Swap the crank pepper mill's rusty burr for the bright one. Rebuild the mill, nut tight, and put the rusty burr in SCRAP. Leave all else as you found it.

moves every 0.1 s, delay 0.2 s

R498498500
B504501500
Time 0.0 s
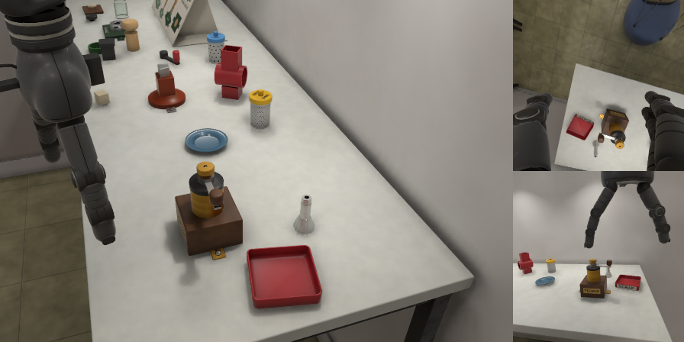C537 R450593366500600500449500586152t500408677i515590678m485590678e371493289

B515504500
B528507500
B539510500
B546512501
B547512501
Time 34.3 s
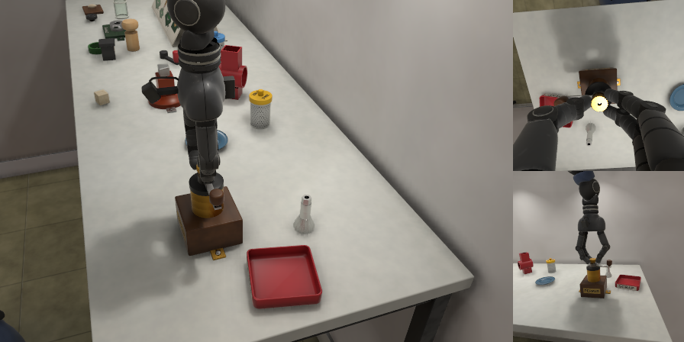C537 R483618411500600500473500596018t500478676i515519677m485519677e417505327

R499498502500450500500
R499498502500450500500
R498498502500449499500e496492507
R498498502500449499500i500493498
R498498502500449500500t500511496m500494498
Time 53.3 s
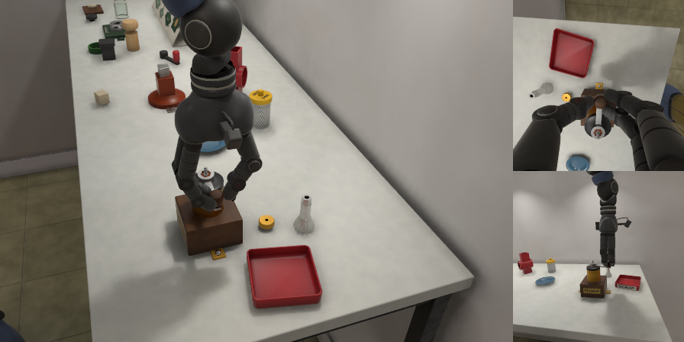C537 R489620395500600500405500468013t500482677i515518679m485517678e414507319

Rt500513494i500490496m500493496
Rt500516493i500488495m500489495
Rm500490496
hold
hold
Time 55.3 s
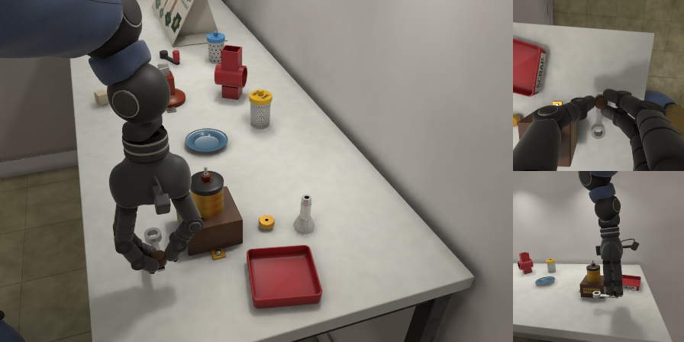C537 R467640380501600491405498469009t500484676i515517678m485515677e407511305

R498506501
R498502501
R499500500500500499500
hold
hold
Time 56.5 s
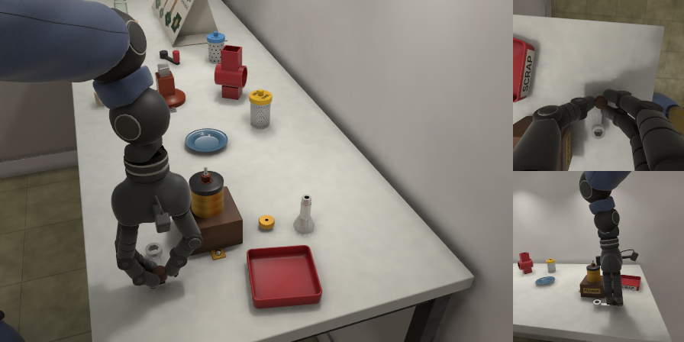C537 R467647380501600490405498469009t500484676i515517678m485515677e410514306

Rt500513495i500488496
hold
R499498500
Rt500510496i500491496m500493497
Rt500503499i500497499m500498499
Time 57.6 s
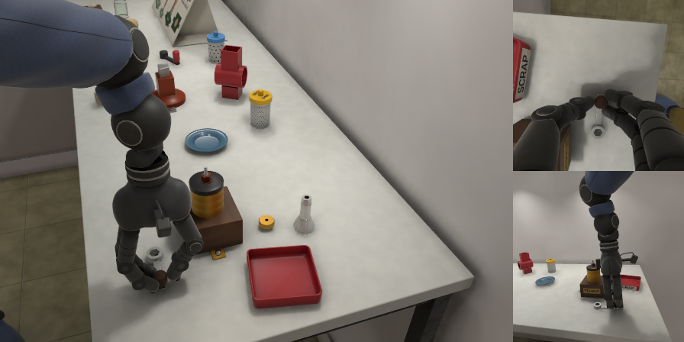C537 R467649380501599490405498469014t500481676i515519678m485517678e411515307

hold
hold
hold
hold
R499487500t500491500i500509500m500509500
R499473501t500483500i500517500m500517500
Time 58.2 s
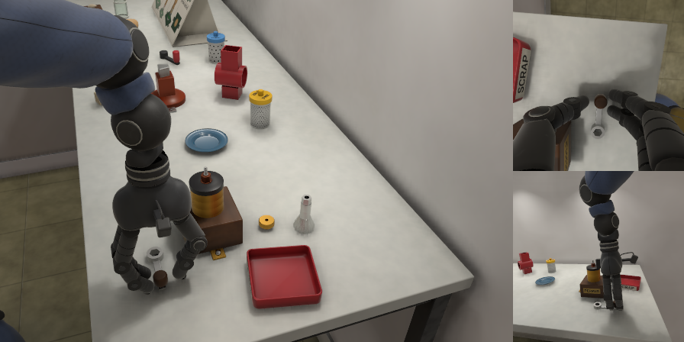C537 R467649380501599490405498469031t500472676i515526678m485526678e411515307

R500459504501500500500t500484500i500516500m500516500
R503453509502500501500
R508453518503500501500
R512459527503500501500i500502500
R516466535503500500500
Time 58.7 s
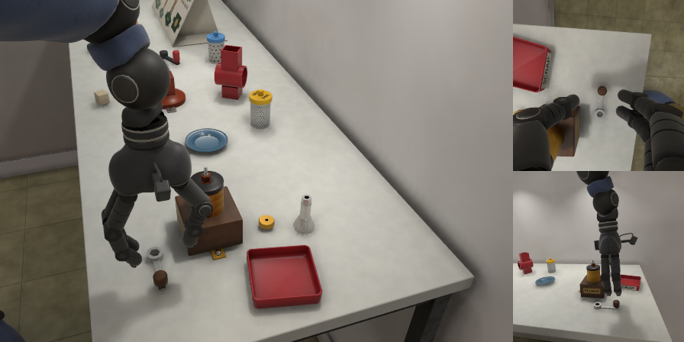C537 R468632383501600492405498468065t500455677i515543678m485543678e406508307

R519474540503500500500
R520483543503500501500e518495531
R520491543503500501500
R517501535503500500500
R512508526
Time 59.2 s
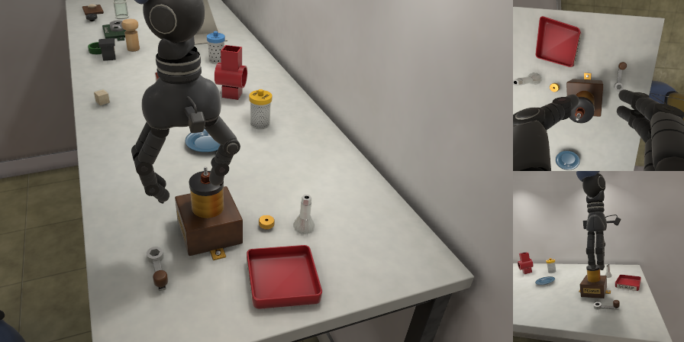C537 R479618403499600497405499469067t500455677i515544678m485544678e409499322

R505513514
R501514504
R499511500
R498507499
hold
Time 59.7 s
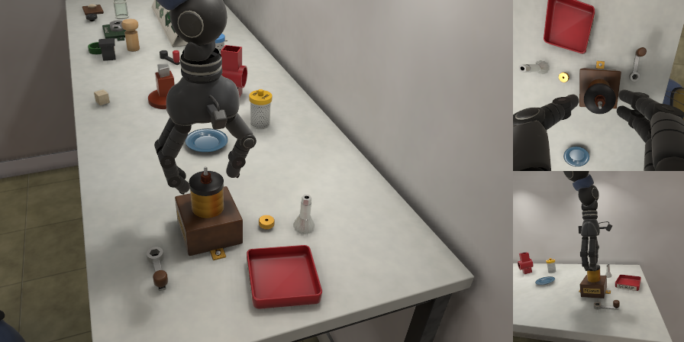C537 R484624412500600499405499468067t500455677i515544678m485544678e417501331

R498500501
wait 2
R499498500
hold
Rt500504500i500496500m500496501
Rt500505500i500495500
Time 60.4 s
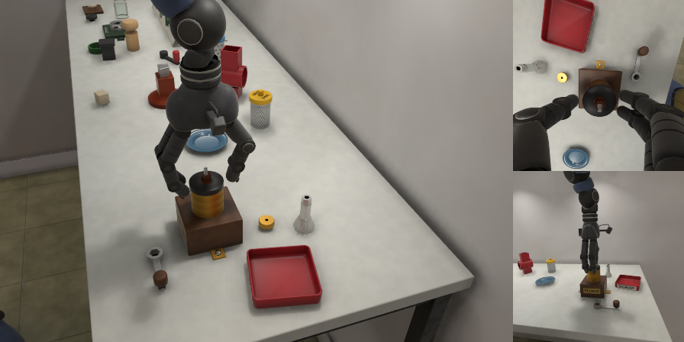C537 R484625412500600500405500468067t500455677i515544678m485544678e417502331

Rt500505500i500495500m500495500
Rt500505500i500495500m500495500
Rt500505500i500495500m500495500
Rt500504499i500497499m500497499
Rt500512497i500490498m500491498
Rt500520494i500484496m500485496
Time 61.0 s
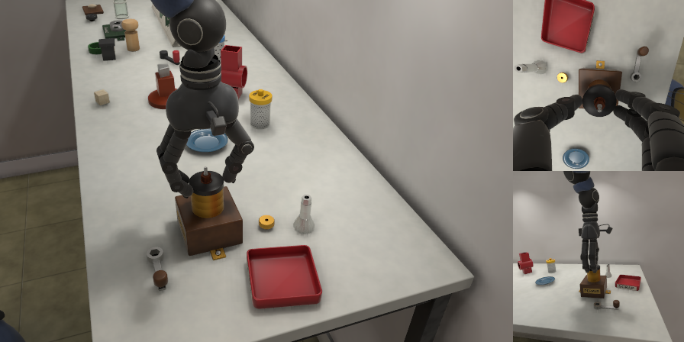C537 R484625412500600500405500468054t500461677i515538678m485537678e417502331

hold
Rt500518495m500486497
Rt500517496i500485497m500487498
Rt500516496i500486497m500488498
Rt500515497
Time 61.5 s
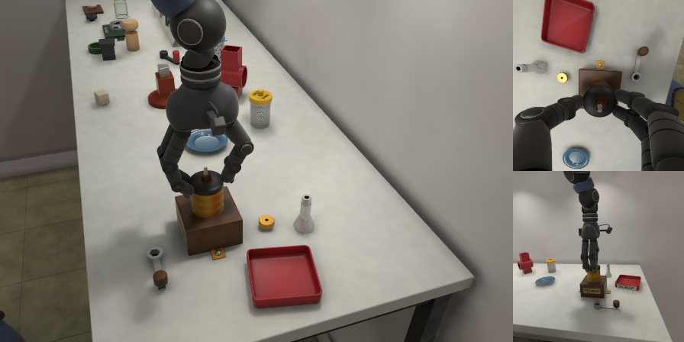C537 R484625412500600500405500468050t500464676i515537678m485535677e417502331

R499497500t500514497i500487498m500489498
R499492500i500488498m500490498
R498485500t500513497
R498474501i500489498m500491498
R497467502t500512498
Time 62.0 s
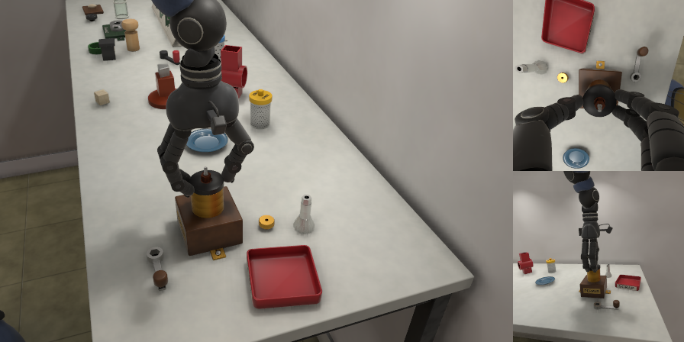C537 R484625412500600500405500468050t500463676i515537678m485535678e417501331

R488470511
R477481521i500490498
R471500529t500512497m500492498
R468518531t500511497i500491498e513508508
R469531530m500493499e520516507
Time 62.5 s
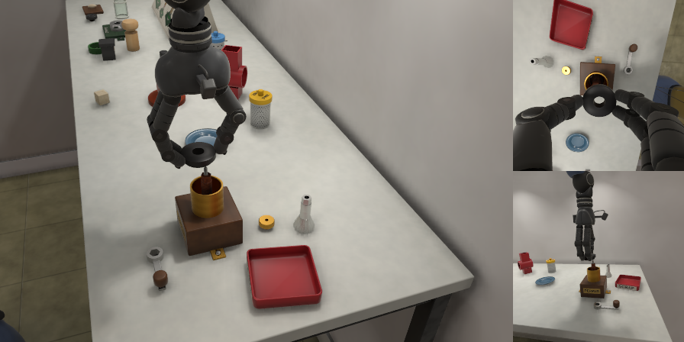C537 R479612416500600500405500468050t500463677i515536678m485535678e412495333

R472537527t500510498e527528503
R475540523t500511498e529531504
R480541518e524525507
R485538513e519518509
R490533509
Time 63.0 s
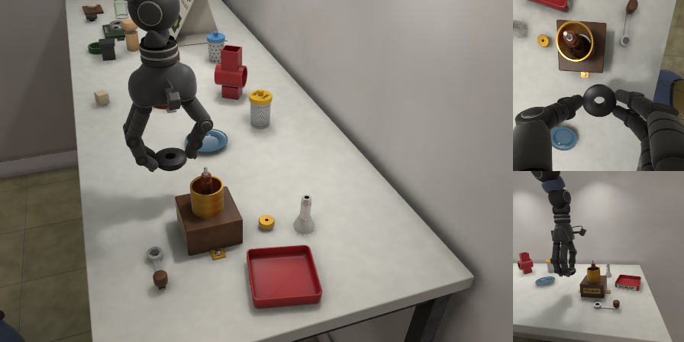C537 R465628431500600499405500469051t500463676i515537678m485536678e422503338

R494525505501500500500
R497518502
R498511500
R498506500
R498502501
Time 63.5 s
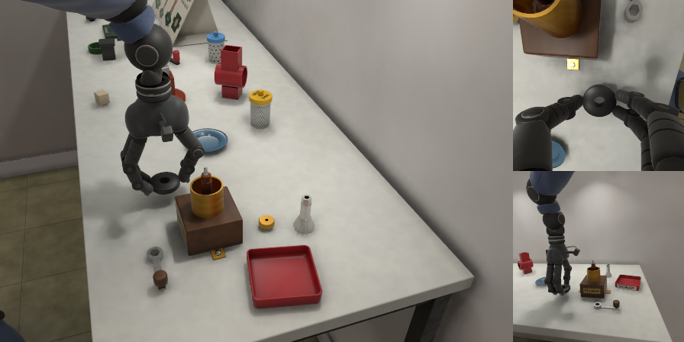C537 R460645436500600499405500468051t500463676i515537678m485536678e429510343

hold
Rt500510498m500493499
hold
hold
R499502500
R499506500
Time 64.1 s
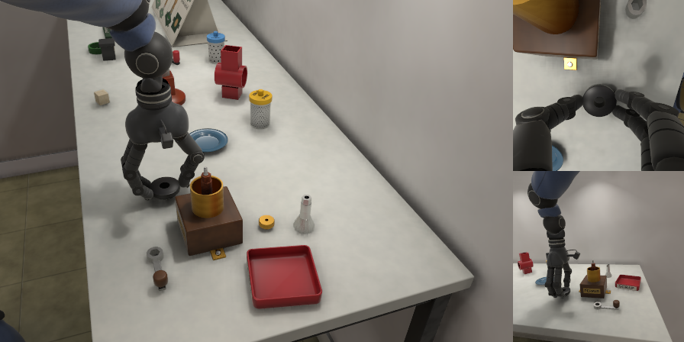C537 R460647436500600500405500468051t500463676i515537678m485536678e430511343

R499508500
R499507500
R498504500
hold
hold
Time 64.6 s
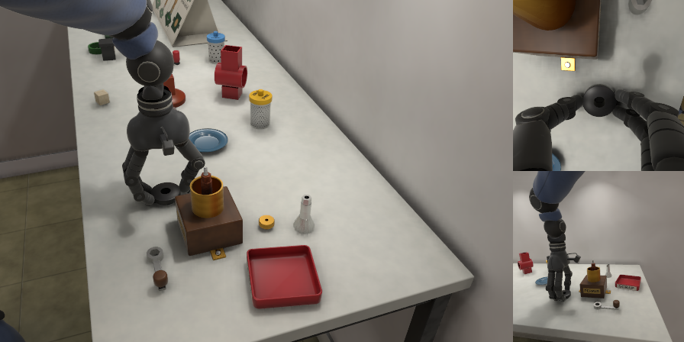C537 R460651436500600500405500468051t500463676i515537678m485536678e432512343

hold
R499499501t500507499i500494499m500495499
Rt500502500i500498500m500498500
Rt500499500i500501500m500501500
Rt500498500i500502500m500502500
Rt500497500i500503500m500504500
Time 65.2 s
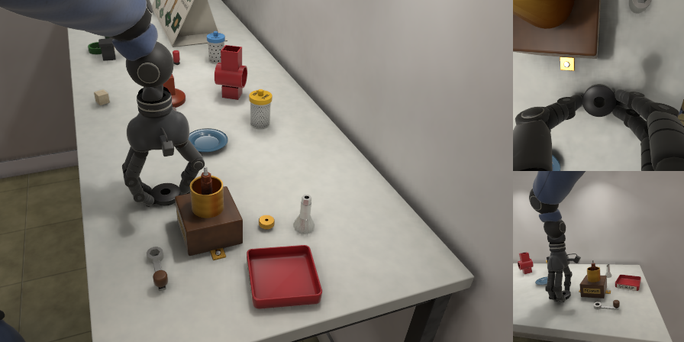C537 R460651436500600500405500468054t500461677i515538678m485537678e432512344

Rt500496500i500504500m500505500
Rt500494500i500506500m500507500
R499498500
hold
hold
hold
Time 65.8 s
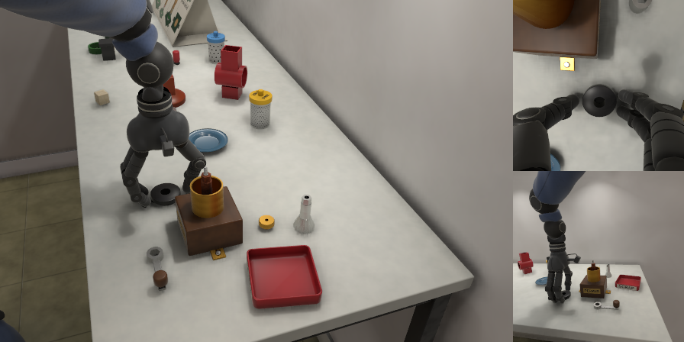C537 R460651436500600500405500468067t500455677i515544678m485544678e432512344

hold
R499486500t500509500i500491500m500491500
R501473498t500512500i500488500m500488500
R510463490t500512500i500488500m500488500
R519459481t500512500i500488500m500488500e485492478
R525459475t500508498i500494499m500494499
R528461473t500503500i500497500m500497500
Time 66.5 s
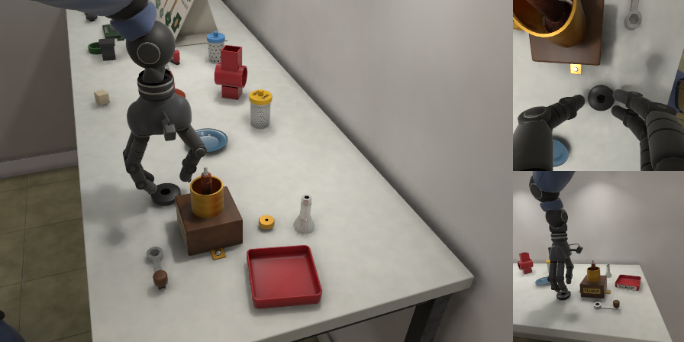C537 R463640433500600500405500468044t500467677i515533678m485533678e428508340

R529462473t500506499i500495499m500495499
R528465473t500515496i500488497m500488497
R526472475t500502500i500498500m500498500
R522482478t500495501
R512498488e503505496
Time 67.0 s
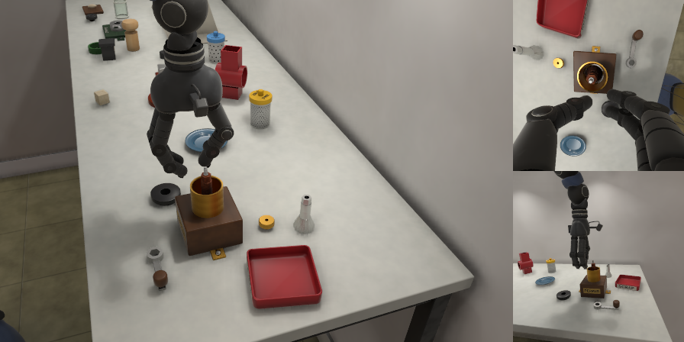C537 R478620418500600501405500468017t500481674i515521676m485521676e419504330

R503510496t500496501
R499513500
R499507501m500501500
R498502501
R498500500
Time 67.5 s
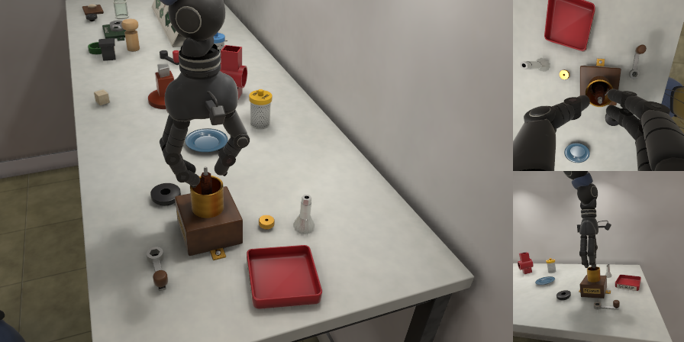C537 R483622413500600500405500468029t500473676i515525678m485525678e419505328

hold
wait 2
Rt500504500i500496500m500496500
hold
Rt500504500i500496500m500496500
Rt500504500i500496500m500496500
